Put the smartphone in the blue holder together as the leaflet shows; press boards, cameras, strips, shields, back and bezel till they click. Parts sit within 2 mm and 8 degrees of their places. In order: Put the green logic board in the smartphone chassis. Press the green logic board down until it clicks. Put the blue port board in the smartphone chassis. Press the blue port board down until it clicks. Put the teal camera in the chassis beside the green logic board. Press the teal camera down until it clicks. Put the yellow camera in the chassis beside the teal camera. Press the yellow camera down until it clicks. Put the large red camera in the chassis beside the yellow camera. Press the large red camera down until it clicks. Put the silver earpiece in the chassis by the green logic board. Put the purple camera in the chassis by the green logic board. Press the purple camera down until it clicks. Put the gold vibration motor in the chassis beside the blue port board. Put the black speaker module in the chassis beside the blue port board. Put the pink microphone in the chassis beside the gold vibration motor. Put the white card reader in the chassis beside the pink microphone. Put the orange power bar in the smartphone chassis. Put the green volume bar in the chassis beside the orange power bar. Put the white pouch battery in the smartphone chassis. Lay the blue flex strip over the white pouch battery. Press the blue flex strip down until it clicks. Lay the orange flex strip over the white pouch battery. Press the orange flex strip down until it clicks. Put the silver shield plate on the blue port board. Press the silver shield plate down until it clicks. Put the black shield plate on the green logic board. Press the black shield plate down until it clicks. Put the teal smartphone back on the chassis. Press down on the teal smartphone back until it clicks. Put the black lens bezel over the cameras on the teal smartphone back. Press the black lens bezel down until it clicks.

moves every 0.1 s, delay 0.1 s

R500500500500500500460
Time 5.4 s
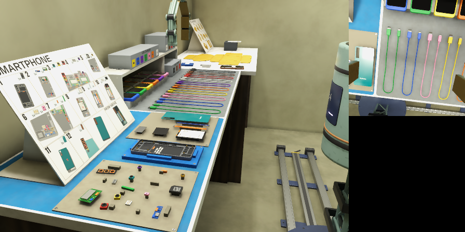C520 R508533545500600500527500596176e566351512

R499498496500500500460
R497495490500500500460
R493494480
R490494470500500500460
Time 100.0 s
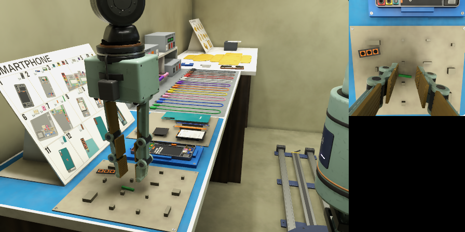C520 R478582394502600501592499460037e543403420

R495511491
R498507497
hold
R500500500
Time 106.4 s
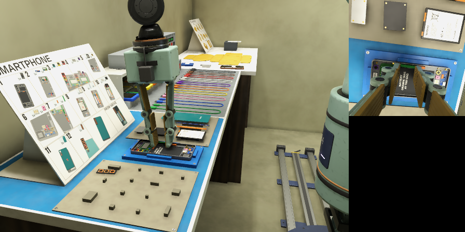C520 R494584440508600498596492474029e543396449

hold
hold
hold
R500500500500500500503
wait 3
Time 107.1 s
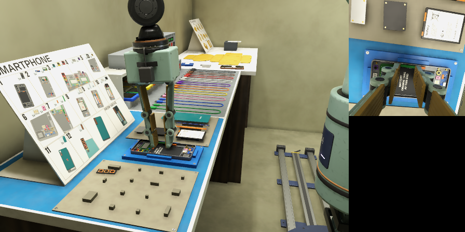C520 R494584440508600498596492474029e543396449

hold
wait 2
R500496500
R501492501500498500500
R506487505500488501500
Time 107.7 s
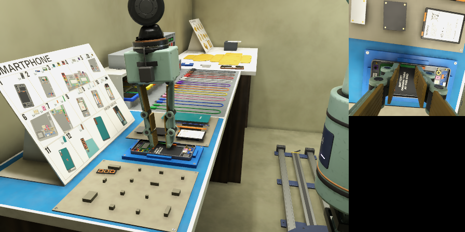C520 R494584440508600498596492474032e543396449

R511486510500477501535
R515489515500469501500
R516493516500466501500
R517497517500464501500
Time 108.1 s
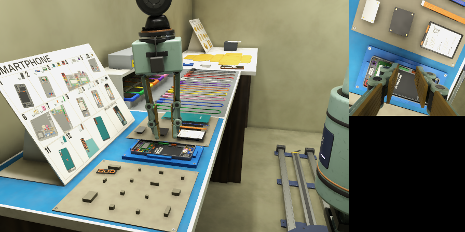C520 R498578443506600500600494502041e549391451

R518498517500464502500
R517501517500464502500
R517502516500464501500
R517503516499464501500
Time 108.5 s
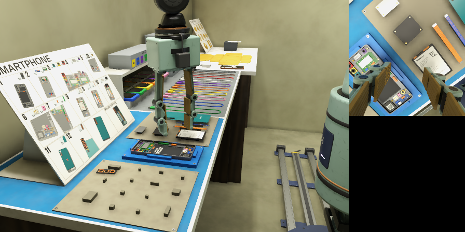C520 R505578451503600501585497552067e554387454

R517504516499465500500
R517508516499466500500
R515511514500468500500
R511512511500477500500
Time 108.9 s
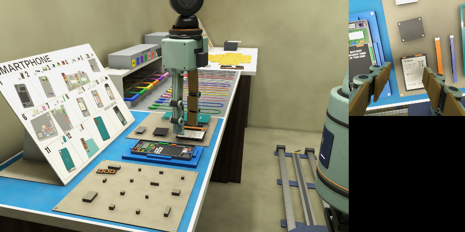C520 R512580457500600500548500588067e555386459

R506511505500487500500
R503507502
hold
R500500500
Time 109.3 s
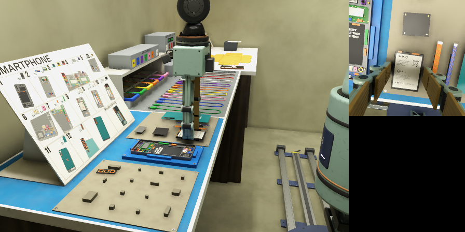C520 R515584460500600500526500597067e552388461

hold
hold
hold
R499501500
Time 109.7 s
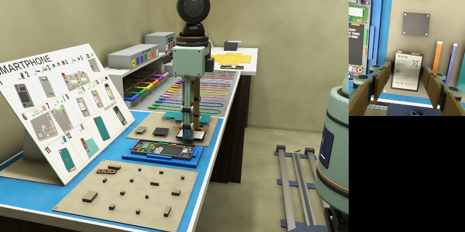C520 R515584460500600500527500596067e552388461

R499502500
R499502500
R500502500
R500502500500500500490
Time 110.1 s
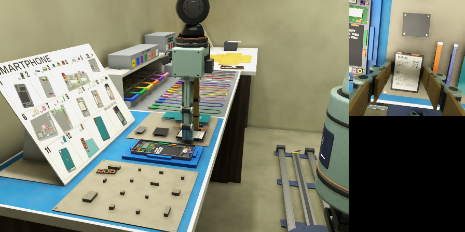C520 R515585460500600500527500596067e552388461

hold
hold
hold
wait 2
R500497500
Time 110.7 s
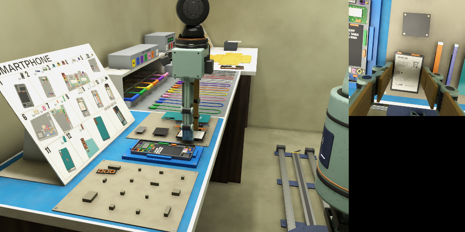C520 R515586460500600500527500596059e551389461

R500495499
R497489495
R493485490
R486483479
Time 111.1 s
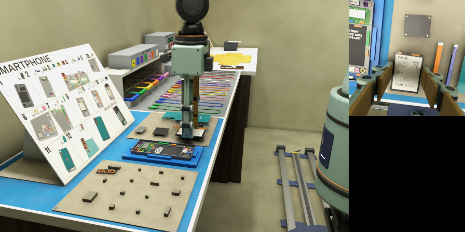C520 R514582459500600500527500596059e553387461

R480487469
R474493462
R473498461
R475503464
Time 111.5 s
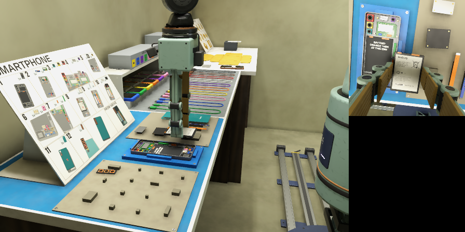C520 R505578446500600501527499596059e555386453

R479506469
R485510477
R490512485
R495510493
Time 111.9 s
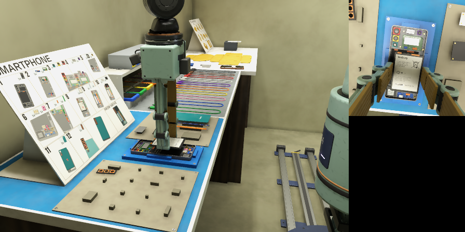C520 R497581434501600501527498596059e550391444

R499506498
R500503500
hold
hold
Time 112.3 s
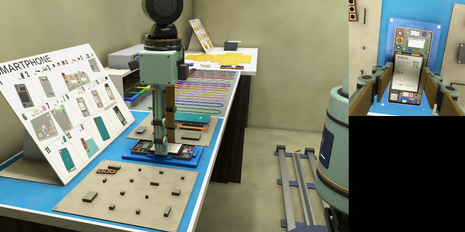C520 R497583433500600500527500596059e548393443

hold
hold
R500500500500500500503
hold
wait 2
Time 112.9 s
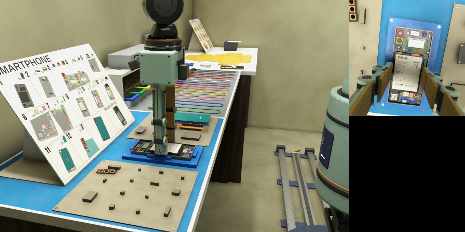C520 R497583433500600500527500596061e548393443

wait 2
R500499500
R500497501
R501494507499500497500
R503491515498500493460
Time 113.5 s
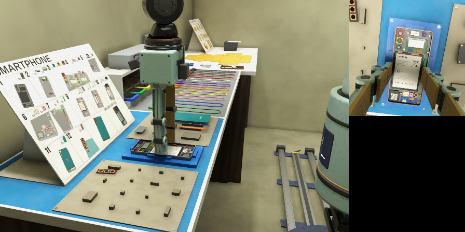C520 R497583433500600500527500596062e548392443

R505491526497500489460
R508492534496500485460
R509496539495500483500
R510498541495500482460
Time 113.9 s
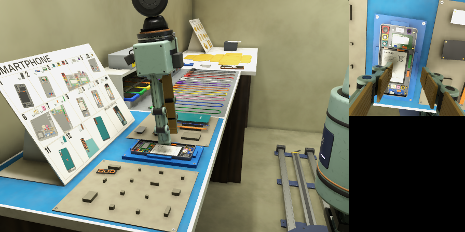C520 R499579443514599496526500596054e546393452

R512499542495500481473
R512501542496500481500
R513503542496499481500
R514504541496499481500
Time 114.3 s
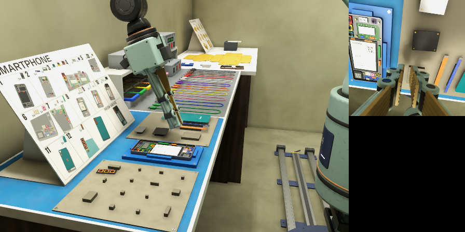C520 R503578460538592488527501596013e536401467

R515506541496499481500
R516508538497500481500
R517511532498499484500
R518512524498499487500
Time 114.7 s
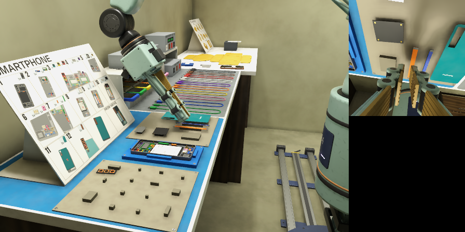C520 R509580476559578482527502596013e525416482

R516511514499499492500
R512510507500499495500
R506505501
hold
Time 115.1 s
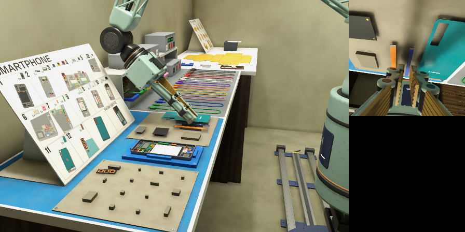C520 R516584483569569480527501596013e519425489

R500501500
hold
hold
hold
